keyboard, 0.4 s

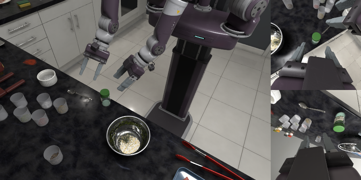R -186 509 559, -40 79 -46, 90 42 -7, 49. L -55 539 548, -66 73 -19, -28 0 96, 70. Camera 670, 2 73 68, 100 -3 0

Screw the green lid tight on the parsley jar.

L> d1 r1
